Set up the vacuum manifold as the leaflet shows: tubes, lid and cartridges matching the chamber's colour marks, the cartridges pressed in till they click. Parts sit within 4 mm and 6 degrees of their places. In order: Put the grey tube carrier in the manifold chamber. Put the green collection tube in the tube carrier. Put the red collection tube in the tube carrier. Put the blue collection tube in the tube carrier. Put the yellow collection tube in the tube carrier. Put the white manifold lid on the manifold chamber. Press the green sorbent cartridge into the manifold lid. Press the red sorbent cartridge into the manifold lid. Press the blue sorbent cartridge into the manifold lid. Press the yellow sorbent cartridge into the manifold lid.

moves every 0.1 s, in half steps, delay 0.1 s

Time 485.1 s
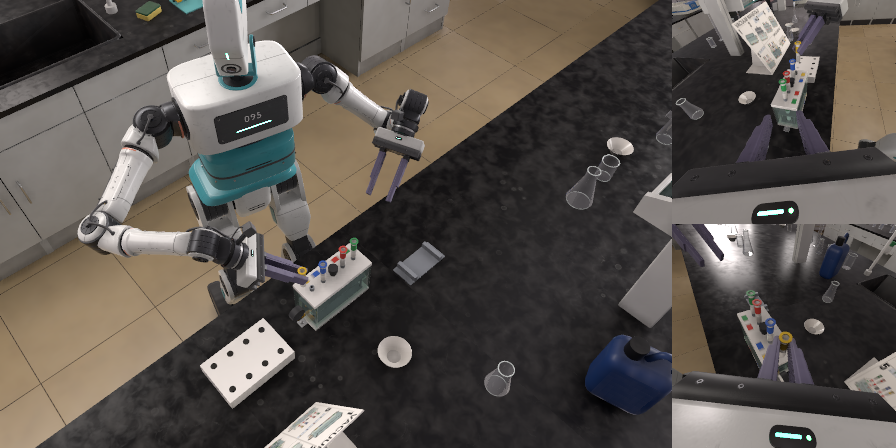C552 R486784430579560509511501401014e364764447 L531777487464557426410500544045e546799581

R510508507
hold
R500500500
hold
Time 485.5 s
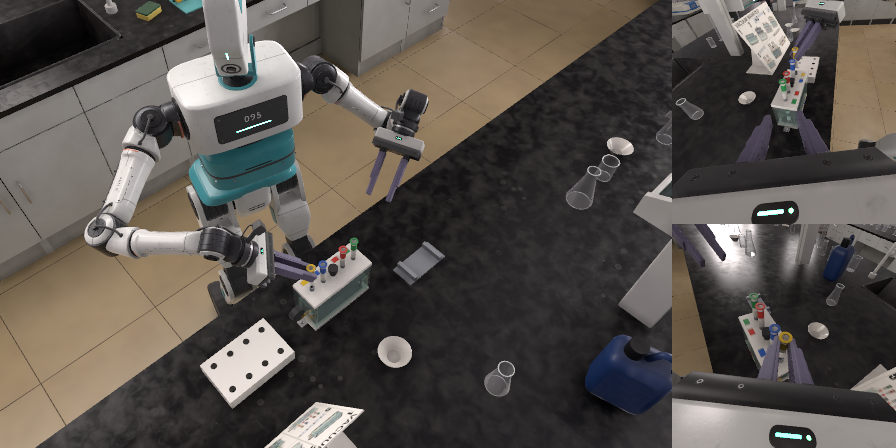C552 R489785432580560509512500401014e366765446 L531777487464557426410500544045e546799581

hold
R499510499
R500518497500500503500
R500522497
R500520500
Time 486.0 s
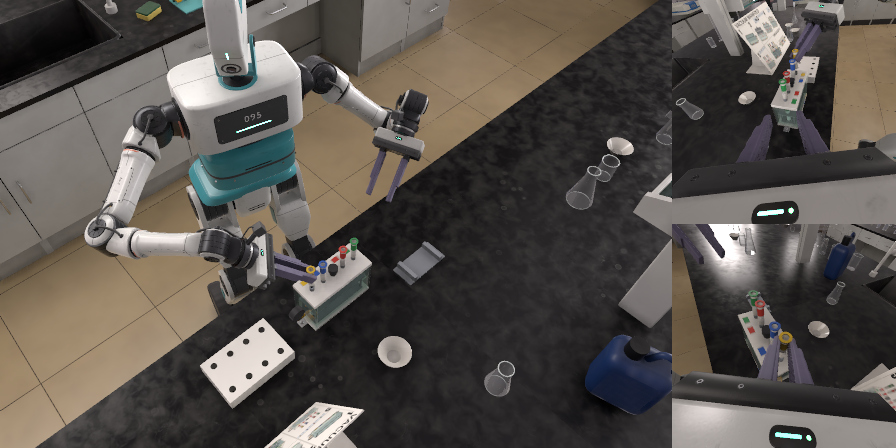C552 R489787432579560509512500401014e366766447 L531777487464557426410500544045e546799581

R499522501
R500524500
R500522500
hold
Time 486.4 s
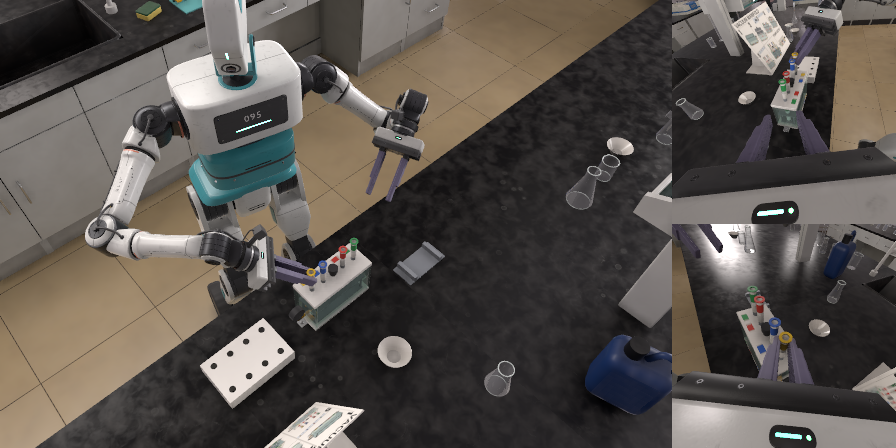C552 R489790432580560509512499401014e366767447 L531777487464557426410500544045e546799581

R500508500
R500504500
R500502500
hold
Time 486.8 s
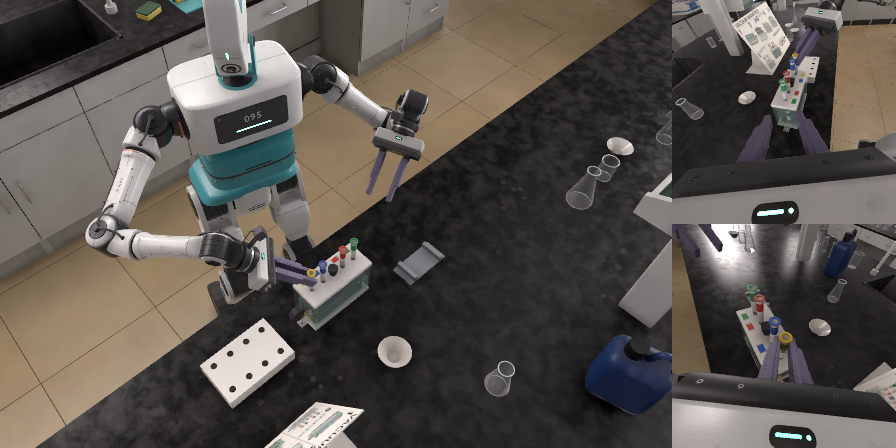C552 R489791432579560509512500401014e366767447 L531777487464557426410500544045e546799581

hold
R500502500500500500526
hold
hold
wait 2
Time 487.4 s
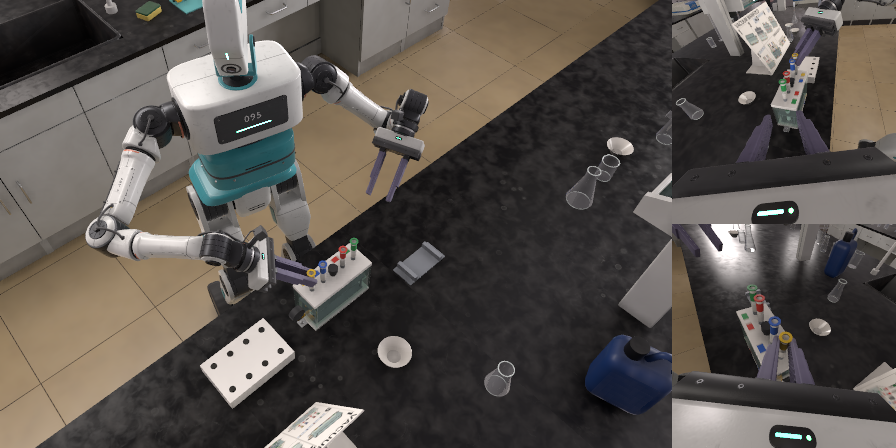C552 R489791432579561509512500401027e366767447 L531777487464557426410500544045e546799581

hold
R490490499
R475474497
R458456494
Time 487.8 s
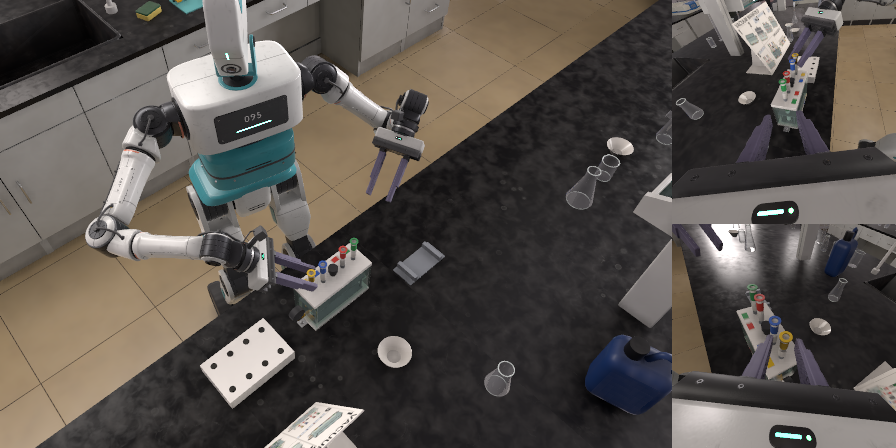C552 R488790432579561509512500401040e365767447 L531777487464557426410500544045e546799581

R442442493 L500500500
R432434492
R428432493
R436442493
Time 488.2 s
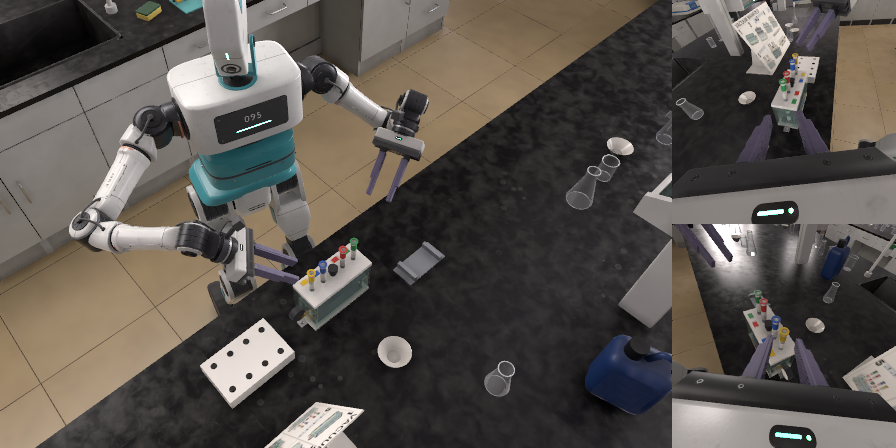C552 R476778430579560509511500401040e356762449 L531777487464557426410500544045e546799581

R453458496
R472476497
R490490499
hold
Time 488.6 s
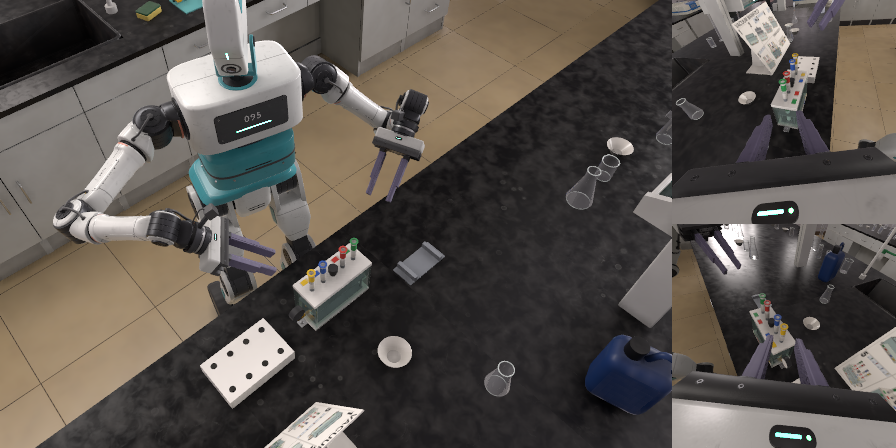C552 R465768429579560509512500401040e349758451 L531777487464557426410500544045e546799581

hold
R500500500
hold
hold
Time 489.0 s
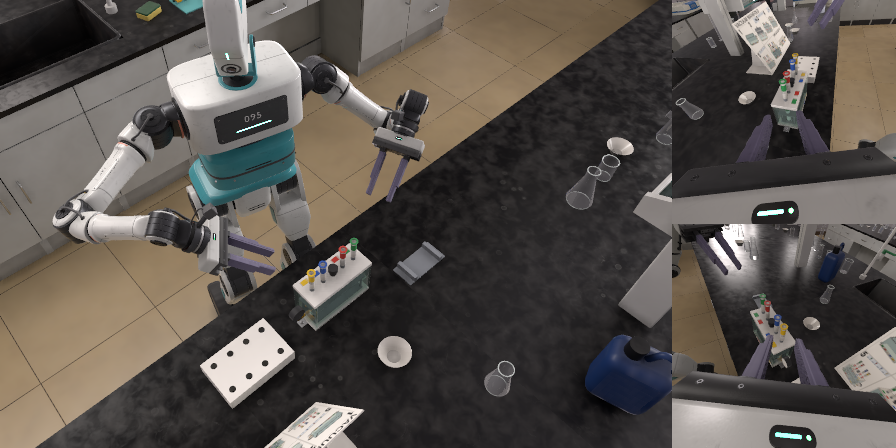C552 R465768429579561509512500401040e349757451 L531777487464557426410500544045e546799581

hold
hold
hold
hold
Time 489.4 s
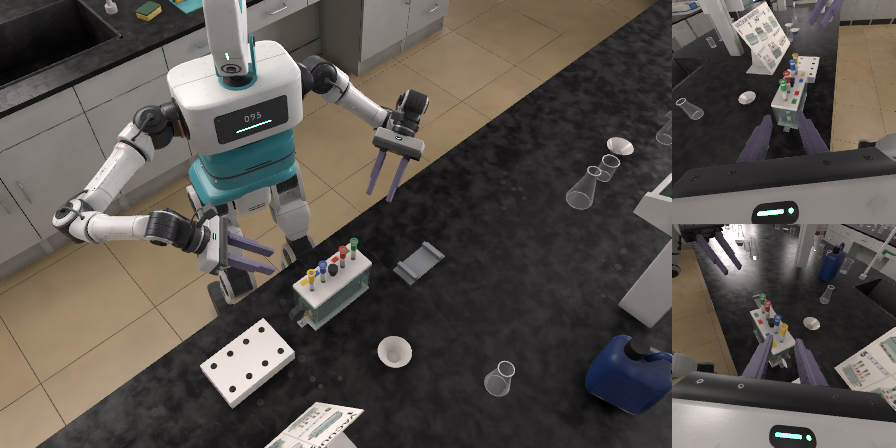C552 R465768429579561509512500401040e349757451 L531777487464557426410500544045e546799581

hold
hold
hold
hold
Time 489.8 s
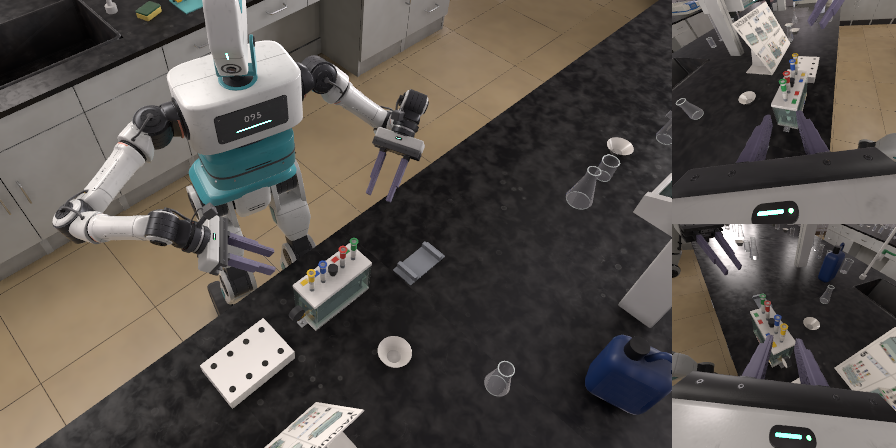C552 R465768429579561509512500401040e349757451 L531777487464557426410500544045e546799581

done
